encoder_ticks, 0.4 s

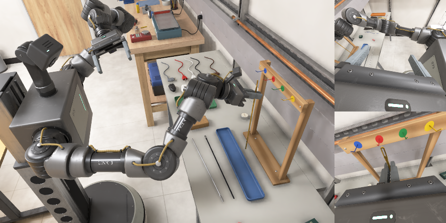R joints 88 19 -46 74 -58 -59 -82, 812 -184 1136, 94 0 -35, 0 -100 0, 4. L joints 119 27 -45 126 -66 17 -56, 325 -13 1256, 17 -85 -50, -96 -3 -28, 110. Torso joints 597. Camera 426 -821 1656, 7 77 -64, 98 -16 -8
3046,2270,1520,2885,1383,1381,1113,4,3406,2357,1533,3486,1302,2244,1410,110,597

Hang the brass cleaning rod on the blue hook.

3067,2174,1480,2813,1447,1345,1095,0,3408,2356,1533,3485,1302,2244,1410,110,596
